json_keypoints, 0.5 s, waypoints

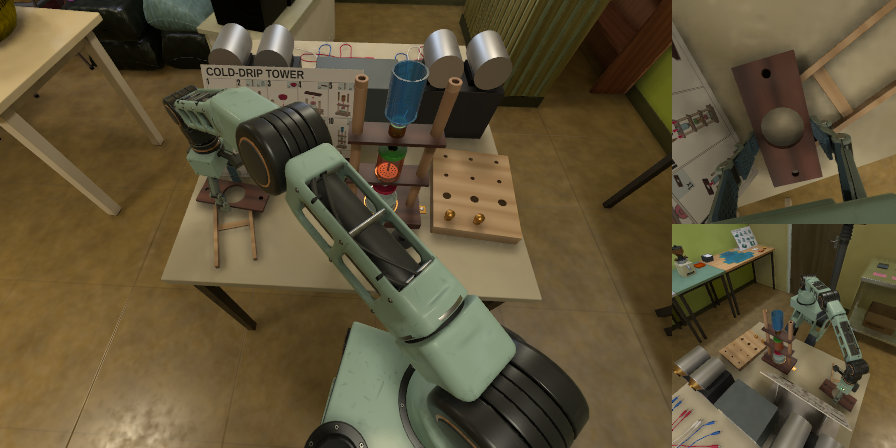R 366 594 27, 0 0 -100, -99 -13 0, 80. Base. Camera -16 156 695, 49 16 -86, 32 -95 0
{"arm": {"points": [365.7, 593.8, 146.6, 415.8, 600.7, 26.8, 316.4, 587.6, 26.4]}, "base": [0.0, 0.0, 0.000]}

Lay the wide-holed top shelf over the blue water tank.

{"arm": {"points": [370.8, 578.2, 205.2, 416.7, 584.3, 85.5, 326.3, 572.0, 85.0]}, "base": [-0.1, -0.1, 0.000]}
